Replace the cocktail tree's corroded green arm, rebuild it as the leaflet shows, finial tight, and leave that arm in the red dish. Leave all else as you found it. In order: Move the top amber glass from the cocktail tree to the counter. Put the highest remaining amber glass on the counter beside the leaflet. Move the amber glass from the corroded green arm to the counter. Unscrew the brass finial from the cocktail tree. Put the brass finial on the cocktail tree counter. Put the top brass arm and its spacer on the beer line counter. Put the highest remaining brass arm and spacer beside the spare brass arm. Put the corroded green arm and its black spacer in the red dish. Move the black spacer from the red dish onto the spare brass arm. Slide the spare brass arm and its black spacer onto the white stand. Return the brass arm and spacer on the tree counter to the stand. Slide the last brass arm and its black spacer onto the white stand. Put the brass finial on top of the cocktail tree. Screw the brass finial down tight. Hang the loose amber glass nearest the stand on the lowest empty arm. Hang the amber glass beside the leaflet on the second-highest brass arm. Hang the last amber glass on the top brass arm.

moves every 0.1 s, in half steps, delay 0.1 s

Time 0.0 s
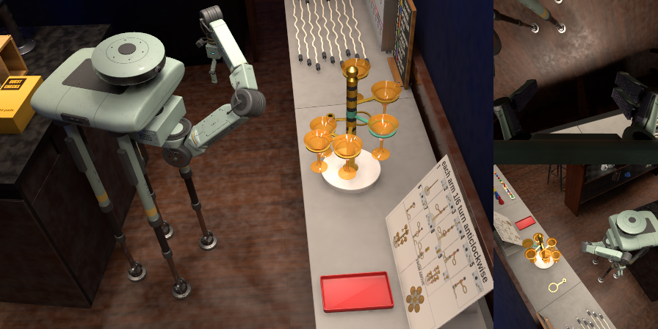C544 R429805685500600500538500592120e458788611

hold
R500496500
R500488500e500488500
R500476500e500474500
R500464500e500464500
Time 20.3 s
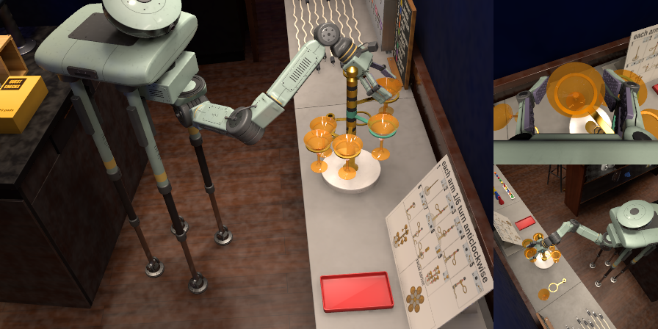C544 R567754575570565471462500408088e458767561

R498434501
R498424501
R498422501
R500432500
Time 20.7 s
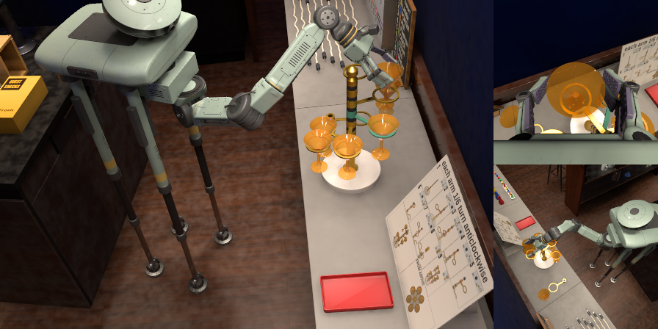C544 R567737575570565471462500408088e460758568

R502448499
R500466500
R500484500
R500494500
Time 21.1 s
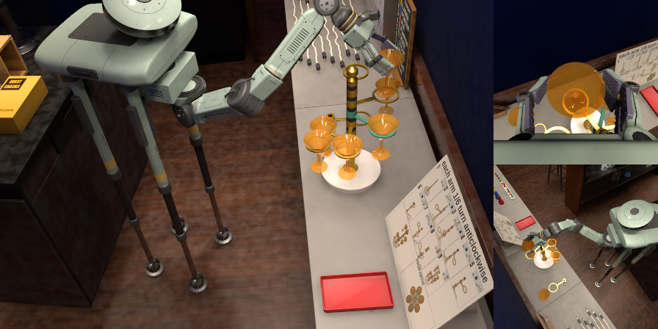C544 R567730575570565471462500408088e461752573

hold
R500500500499500498500
hold
hold
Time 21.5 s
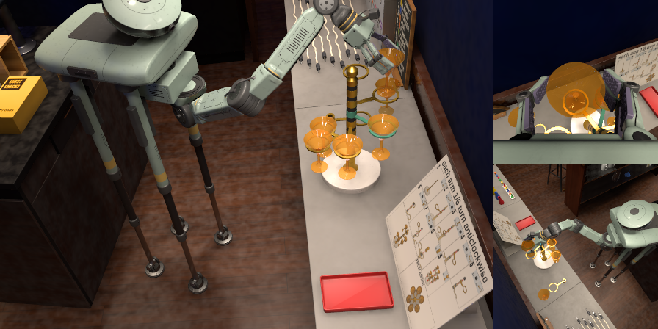C544 R567730575571564471462500408088e461752573

R494494482
R491490460
R485484435500498500500
R481482415500496500500
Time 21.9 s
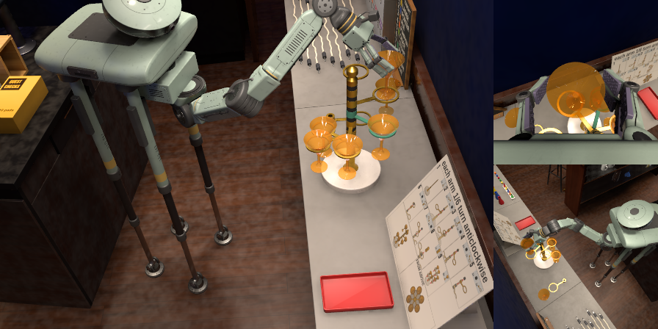C544 R565728567571564471462500407088e458752571

R477482403e484500485
R477484403500498500500
R476496399500496500500
R477508400
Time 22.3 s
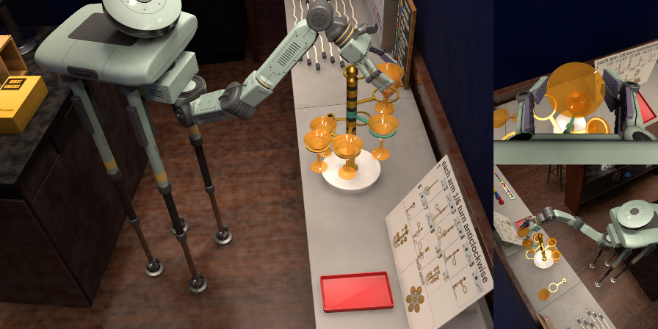C544 R560725545572564473465500406088e454752568

R477528400500498500500
R480544411500496500500
R480560418
R483572426499498498500
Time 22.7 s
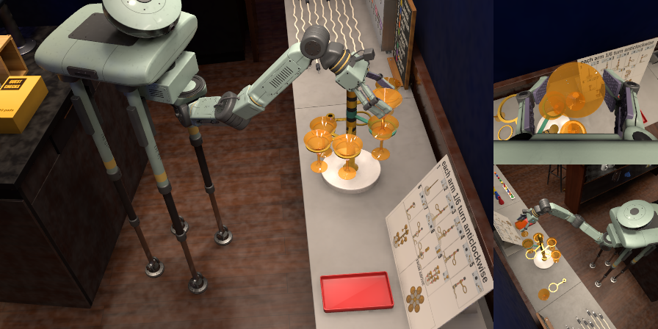C544 R555737523572564475468500405088e449758559

R485580439499496498500
R487586445e473570453
R488590447501498502500e477570462
R488590449501496502500
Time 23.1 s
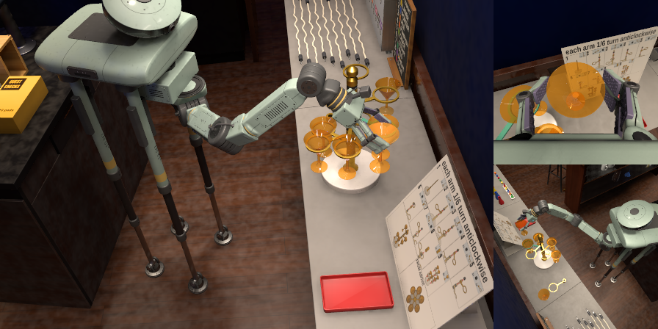C544 R553753512573564477469500405088e443773549

R488590449
R487590448500498500500
R487590448500496500500
R488592449
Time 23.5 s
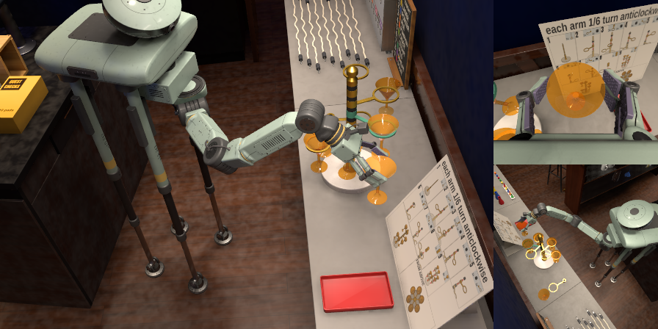C544 R550774500574564479472500404088e437787543

R488590449500498500500
R488590449500498500500
R489588454500496500500
R491580464
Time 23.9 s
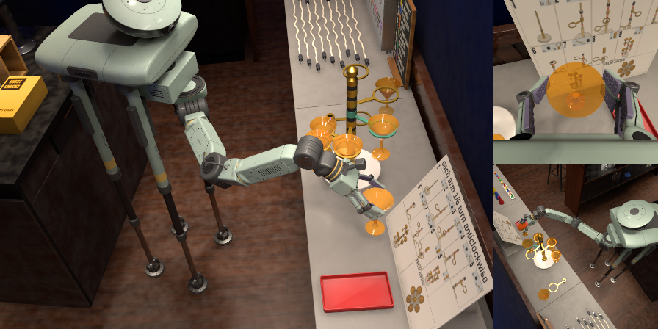C544 R548793490574564480474500403088e433798541

R493568480e493546497
R498550494
R500534500
R498524501
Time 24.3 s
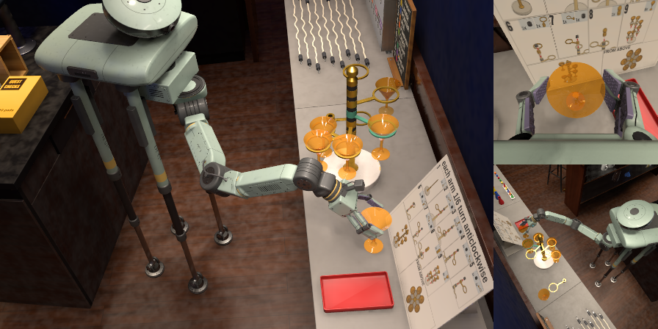C544 R547806487574564481475500403088e432807540

R500512500
hold
hold
R500500500500500500516
hold
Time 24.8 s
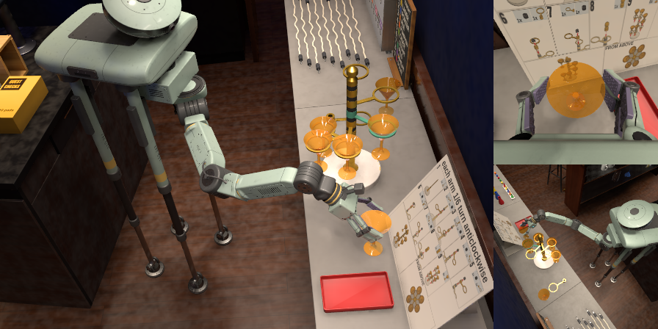C544 R547807487574564480475500403088e431807540

hold
hold
hold
hold
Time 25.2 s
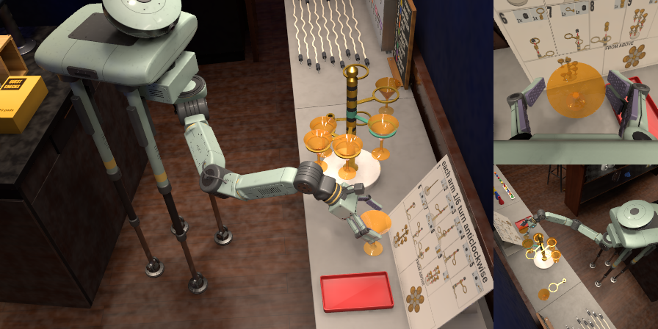C544 R547807487574564480475500403104e431807540

R498498501
R497480502
R494460502
R491436509
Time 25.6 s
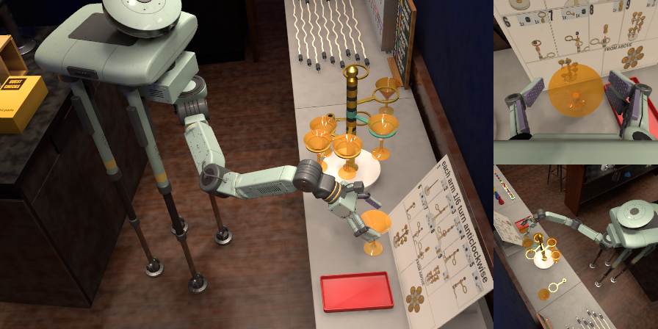C544 R546801488574564480475500403104e431805540

R494422519500498500500
R503416542500494497500
R510422562500492493500
R516424573498492494500
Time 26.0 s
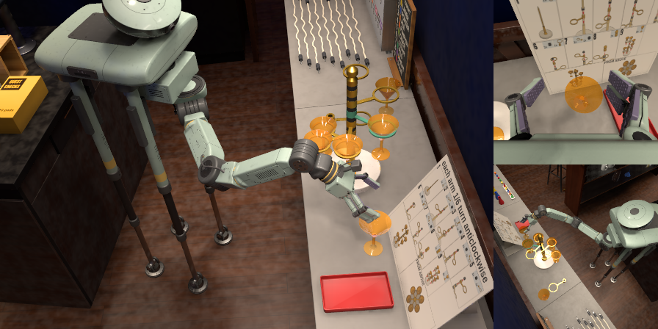C544 R546785496576562483478500402104e432797540

R518426576498492494500
R519426578500490493500
R518428576500490493500
R519428578500490493500e520476510
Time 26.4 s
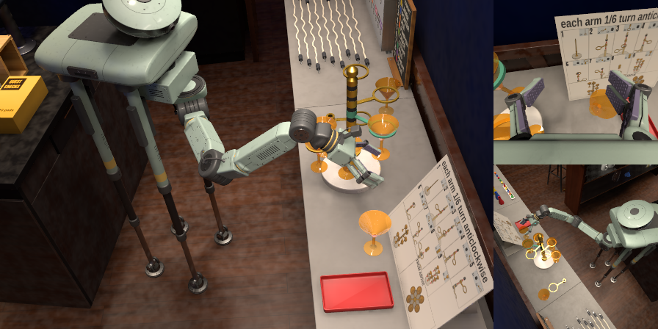C544 R551767515581558488485500401104e434790541

R519434580500490493500e523480511
R520444589500490493500
R521460594500490493500
R523478592500490493500
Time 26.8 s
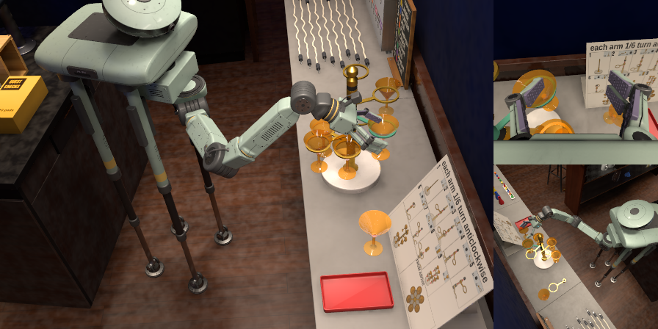C544 R555757532584554493492500400104e438787543

R521490586500492493500
R517498567499494496500
R510500545500494497500
R505500521
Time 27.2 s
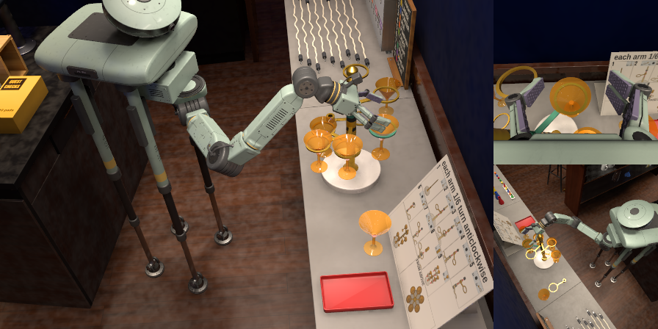C544 R558755547586550497497500400104e441787544

hold
R500500500
hold
R500504500
R502518499
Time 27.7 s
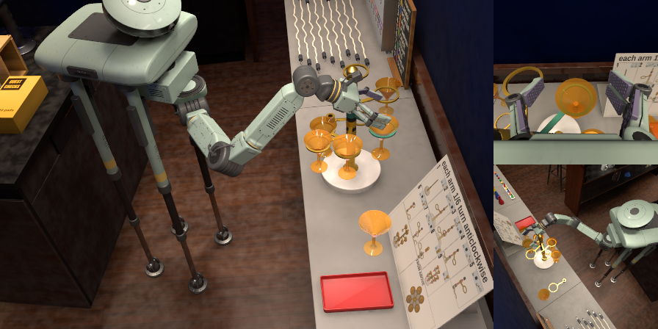C544 R558756548586550498497501400104e441788544

R506532498
R509544499
R510550500
R507546500499500498500
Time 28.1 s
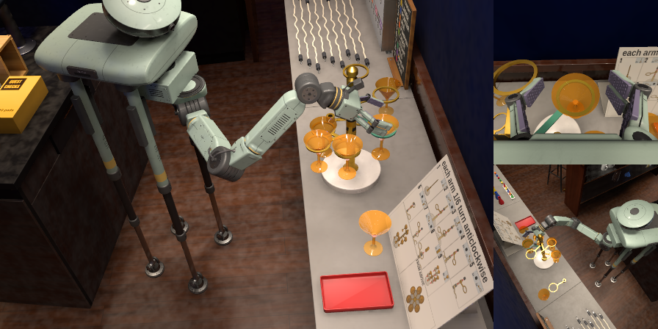C544 R560766548587550498497500400104e440794543

R506534501e502528499
R503518500
hold
hold
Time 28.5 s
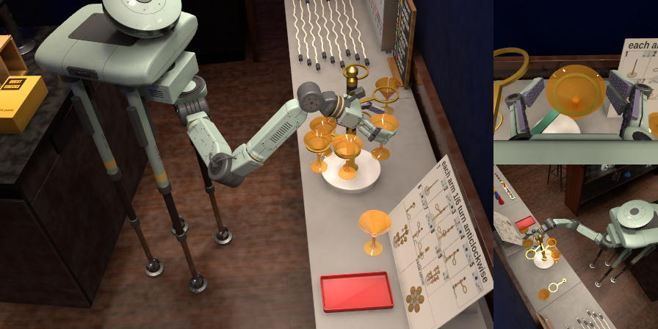C544 R561769548587550497497500400104e440798543

hold
R500500500500500500481
hold
hold
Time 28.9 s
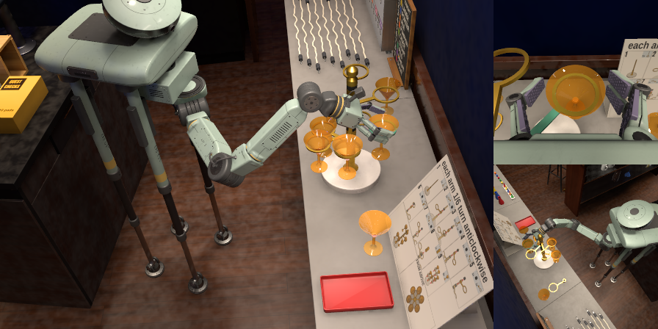C544 R561769548587550497497500400097e440798543

hold
hold
hold
R500498500
R500486500
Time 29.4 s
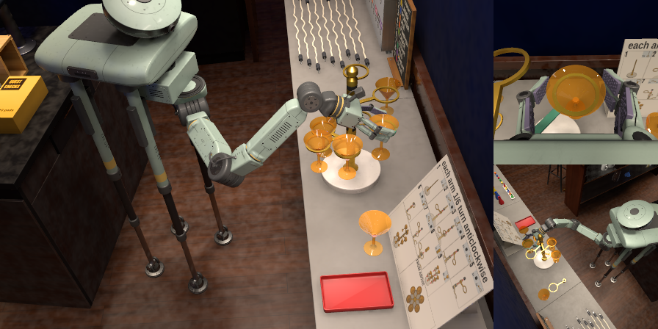C544 R561769548587550497497500400087e440798543

R500472500
R500458500
R500448503
R498432501
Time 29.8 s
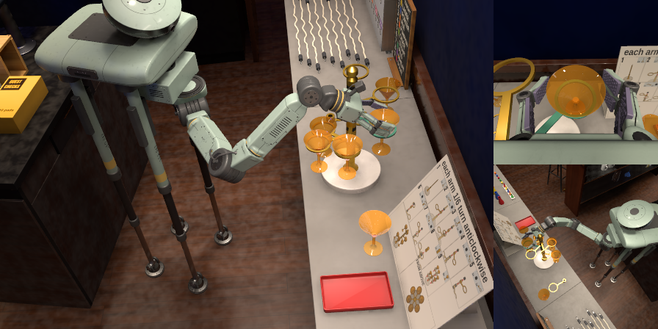C544 R561759548587550498497500400087e441792544

R500422500
R500422500
R500432500
R500448500
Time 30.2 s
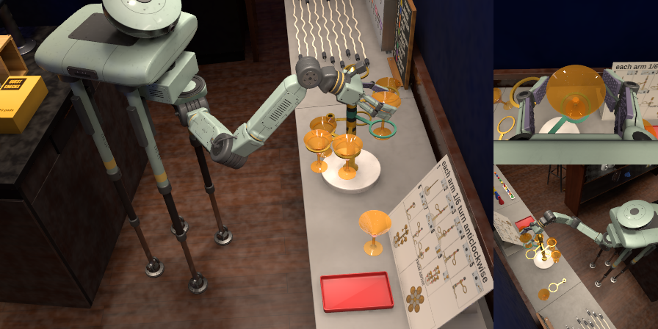C544 R561743548587550498497500400087e445779548

R500464500
R500484500
R500496500
hold
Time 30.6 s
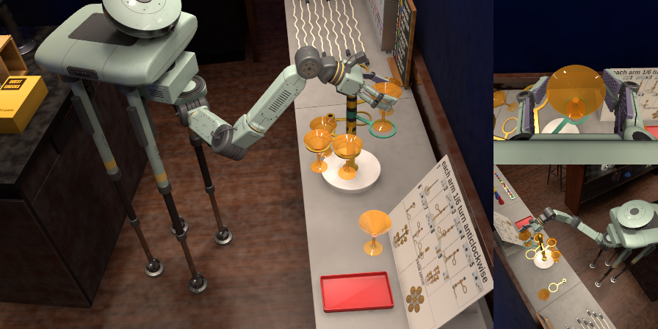C544 R561740548587550498497500400087e446775549

hold
R491500481500502500500
R481500460
R467500435500504500500
R460500418500504500500e475508486
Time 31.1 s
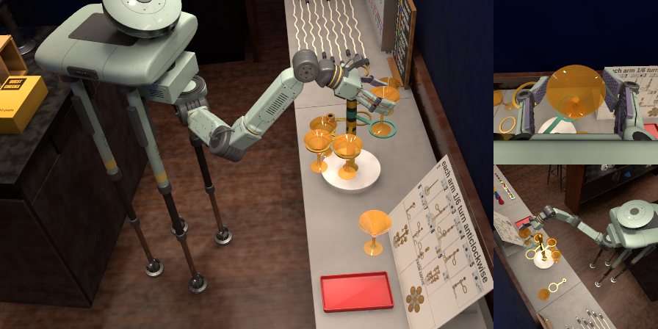C544 R556740537587550495495500400087e442776548

R455500407500506500500e475506486
R452502404500506500500e475500486
R451504405500506500500
R449512406500506500500
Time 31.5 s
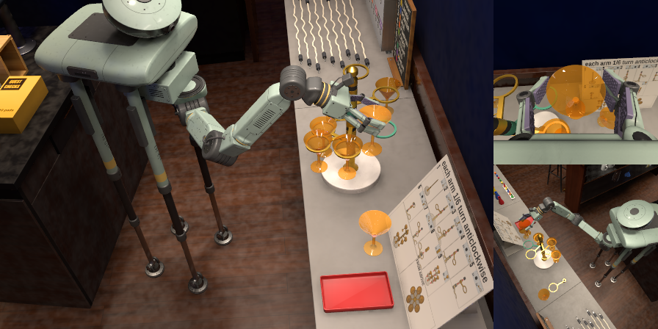C544 R545741516586550492491500400087e436777545

R447526413500508500500
R445540421500508500500
R448560439500508500500
R452580461498510501500
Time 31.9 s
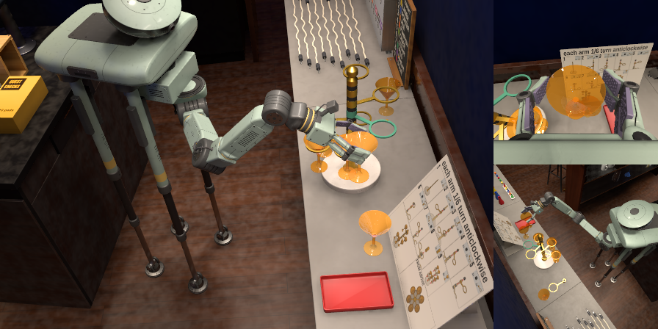C544 R535749502586550488486500401087e427783540

R458596486498510501500e446590477
R467596509500506500500e452596485
R476598525502506499500
R477602534501506502500
